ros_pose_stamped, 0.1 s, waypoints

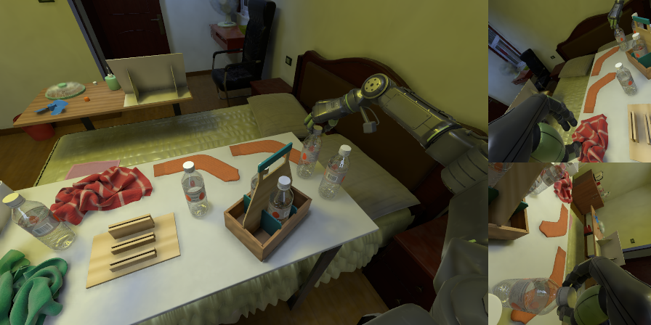R 591 -478 1022, 39 -19 -90, 46 89 1, 23, tips 15 26 124, 24 65 125, 6 64 125, -10 40 58, -21 40 52. L 563 341 1219, 9 -9 -99, -62 78 -13, 23, tips 15 -28 124, 24 -65 126, 6 -66 126, -10 -41 66, -22 -39 59. Base. Camera 102 -29 1434, 69 -25 -68, -34 -94 0
right_pose: {position: {x: 0.5912, y: -0.4783, z: 1.0216}, orientation: {x: 0.230, y: 0.948, z: -0.048, w: 0.217}}
right_gripper: {position: 0.0235}
right_thumb: {thumb_x: 0.0150, thumb_y: 0.0264, thumb_z: 0.1244}
right_index: {index_x: 0.0235, index_y: 0.0655, index_z: 0.1254}
right_middle: {middle_x: 0.0059, middle_y: 0.0642, middle_z: 0.1249}
right_ring: {ring_x: -0.0100, ring_y: 0.0404, ring_z: 0.0577}
right_little: {little_x: -0.0214, little_y: 0.0402, little_z: 0.0525}
left_pose: {position: {x: 0.5627, y: 0.3407, z: 1.2188}, orientation: {x: -0.329, y: 0.942, z: -0.058, w: 0.025}}
left_gripper: {position: 0.0228}
left_thumb: {thumb_x: 0.0149, thumb_y: -0.0280, thumb_z: 0.1241}
left_index: {index_x: 0.0240, index_y: -0.0655, index_z: 0.1256}
left_middle: {middle_x: 0.0065, middle_y: -0.0663, middle_z: 0.1255}
left_ring: {ring_x: -0.0097, ring_y: -0.0407, ring_z: 0.0657}
left_little: {little_x: -0.0216, little_y: -0.0389, little_z: 0.0595}
base: {forward: 0.0000, left: 0.0000, turn_left: 0.000}

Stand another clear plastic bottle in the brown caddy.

right_pose: {position: {x: 0.5912, y: -0.4783, z: 1.0316}, orientation: {x: 0.225, y: 0.949, z: -0.048, w: 0.218}}
right_gripper: {position: 0.0088}
right_thumb: {thumb_x: 0.0160, thumb_y: 0.0383, thumb_z: 0.1214}
right_index: {index_x: 0.0225, index_y: 0.0590, index_z: 0.1237}
right_middle: {middle_x: 0.0058, middle_y: 0.0595, middle_z: 0.1233}
right_ring: {ring_x: -0.0103, ring_y: 0.0407, ring_z: 0.0576}
right_little: {little_x: -0.0208, little_y: 0.0402, little_z: 0.0523}
left_pose: {position: {x: 0.5624, y: 0.3409, z: 1.2190}, orientation: {x: -0.329, y: 0.942, z: -0.058, w: 0.025}}
left_gripper: {position: 0.0239}
left_thumb: {thumb_x: 0.0150, thumb_y: -0.0270, thumb_z: 0.1244}
left_index: {index_x: 0.0240, index_y: -0.0664, index_z: 0.1256}
left_middle: {middle_x: 0.0064, middle_y: -0.0664, middle_z: 0.1250}
left_ring: {ring_x: -0.0098, ring_y: -0.0408, ring_z: 0.0655}
left_little: {little_x: -0.0214, little_y: -0.0388, little_z: 0.0594}
